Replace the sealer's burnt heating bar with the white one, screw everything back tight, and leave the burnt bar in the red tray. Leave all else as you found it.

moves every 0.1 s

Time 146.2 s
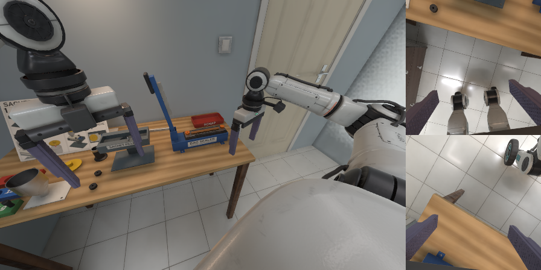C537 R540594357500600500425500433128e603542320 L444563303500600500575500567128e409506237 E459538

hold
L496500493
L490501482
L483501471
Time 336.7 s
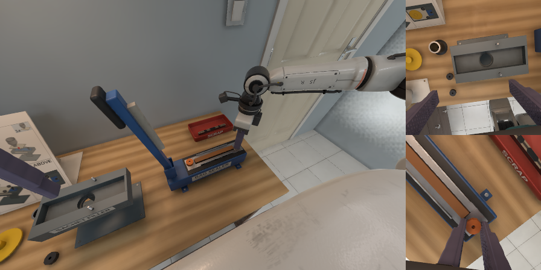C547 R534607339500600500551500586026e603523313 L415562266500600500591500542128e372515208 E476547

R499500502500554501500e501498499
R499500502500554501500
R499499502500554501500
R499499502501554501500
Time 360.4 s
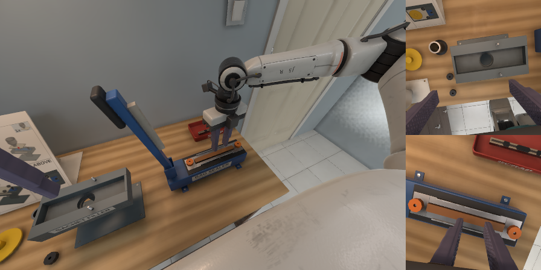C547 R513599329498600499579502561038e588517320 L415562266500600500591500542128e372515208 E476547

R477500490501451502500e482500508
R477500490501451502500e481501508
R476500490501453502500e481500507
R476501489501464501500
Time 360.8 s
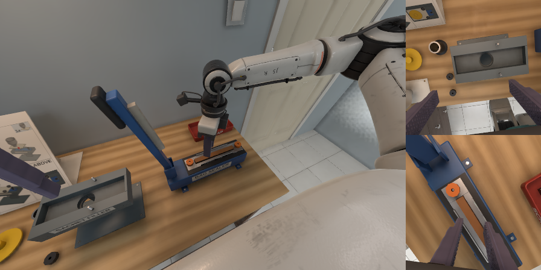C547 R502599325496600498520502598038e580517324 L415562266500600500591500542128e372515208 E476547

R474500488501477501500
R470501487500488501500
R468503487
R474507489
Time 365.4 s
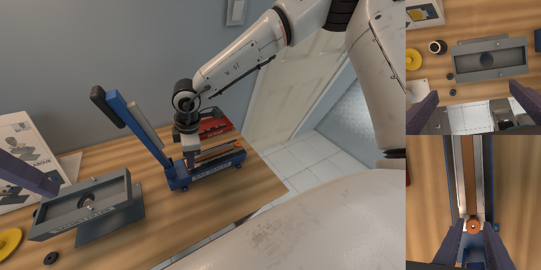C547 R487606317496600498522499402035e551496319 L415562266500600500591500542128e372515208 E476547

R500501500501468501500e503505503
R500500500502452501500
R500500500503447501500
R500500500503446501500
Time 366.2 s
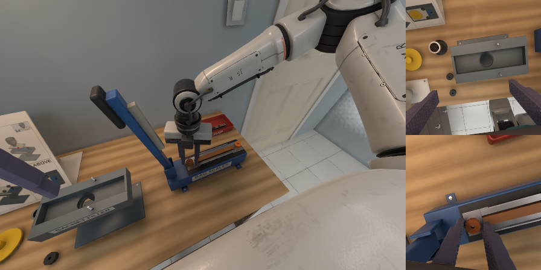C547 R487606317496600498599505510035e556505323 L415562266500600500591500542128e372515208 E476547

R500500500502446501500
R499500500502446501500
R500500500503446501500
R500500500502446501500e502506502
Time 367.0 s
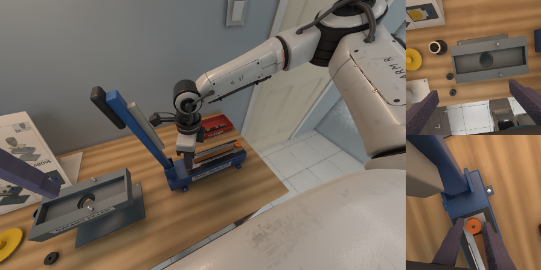C547 R487606317496600498505502600035e559511326 L415562266500600500591500542128e372515208 E476547

hold
R500500500500500500465
R500500500
hold
hold
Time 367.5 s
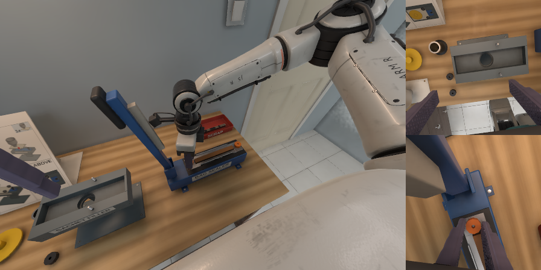C547 R487606317496600498504502600026e559511326 L415562266500600500591500542128e372515208 E476547

hold
hold
R500500500500510500500
R500500500499531500500
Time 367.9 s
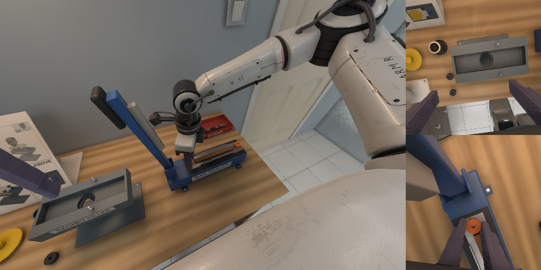C547 R487606317496600499510502599026e559511326 L415562266500600500591500542128e372515208 E476547

R500500500498546499500e498493498
R500500500497551499500
R500500500497553499500
R500500500498553500500e496490496
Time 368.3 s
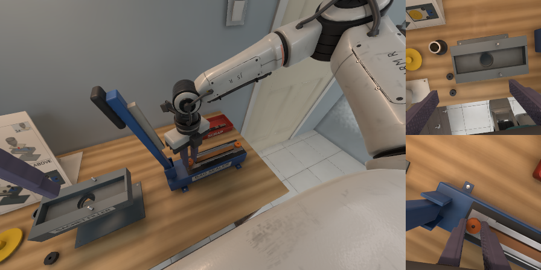C547 R486606317496600498580504561026e557508325 L415562266500600500591500542128e372515208 E476547

R500500500498553500500
R500500500497554499500
R500500501497554499500
R500500501498553499500e494487495
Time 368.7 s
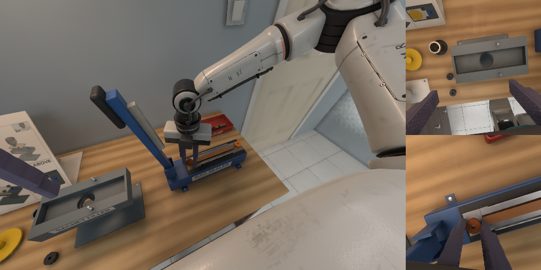C547 R486606317496600498599504486027e556504323 L415562266500600500591500542128e372515208 E476547

R501500500498552499500
R500500499498553499500
R500500500498544499500
R501500500499522500500
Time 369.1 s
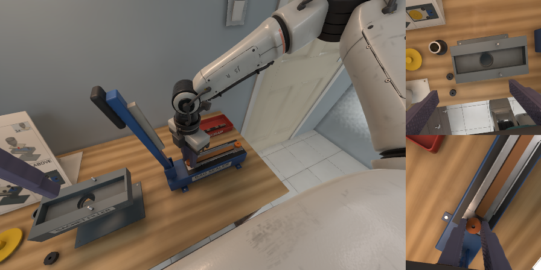C547 R486606317496600499570502428026e553499321 L415562266500600500591500542128e372515208 E476547

R501500500499506500500
hold
hold
R501500500500502500512
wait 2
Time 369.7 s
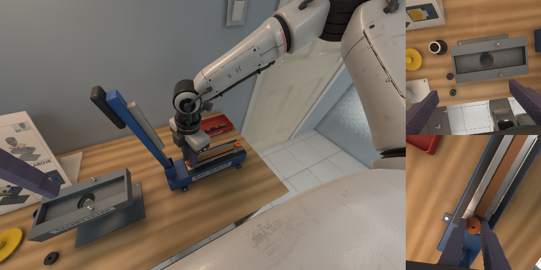C547 R486606317495600498568502427026e554499321 L415562266500600500591500542128e372515208 E476547

hold
R499494500
R500483500
R506475500
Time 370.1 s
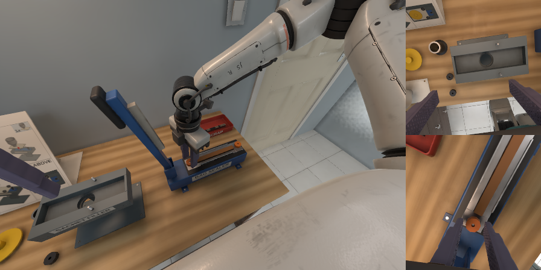C547 R487603317495600498567502426038e555498320 L415562266500600500591500542128e372515208 E476547

R518471501
R529472501500499499540
R537476502500500498540
R541480502500500498540e546502491
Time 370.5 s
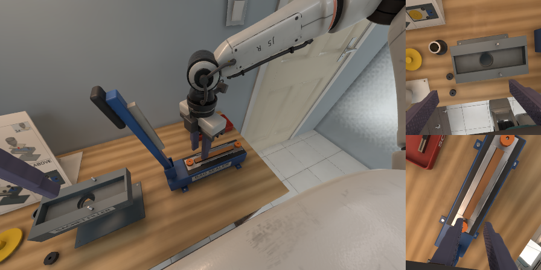C547 R498591318496600499567502426042e569493316 L415562266500600500591500542128e372515208 E476547

R542481503501500498540e548509491
R540483503501500498527e544514491
R535485502e537514490
R529488502500500498500e527510490
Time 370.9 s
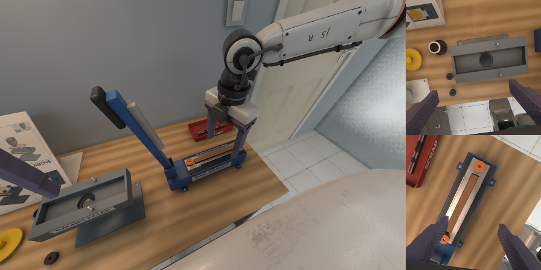C547 R515583319498600500568501426090e590498312 L415562266500600500591500542128e372515208 E476547

R522491502
R515494501500500498500
R507497500
hold
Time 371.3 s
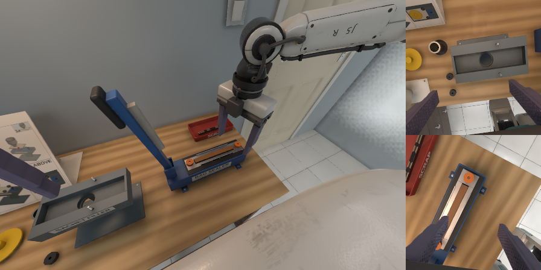C547 R522580320499600500568500426090e596500309 L415562266500600500591500542128e372515208 E476547

hold
hold
hold
hold
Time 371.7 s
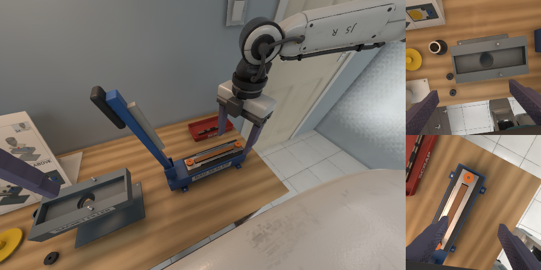C547 R522580319500600500568500426090e596500309 L415562266500600500591500542128e372515208 E476547

hold
hold
hold
hold
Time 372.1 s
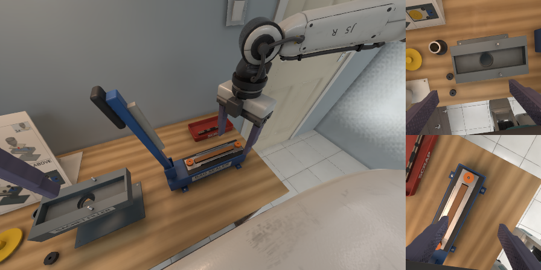C547 R522580320500600500568500426090e596500309 L415562266500600500591500542128e372515208 E476547

done
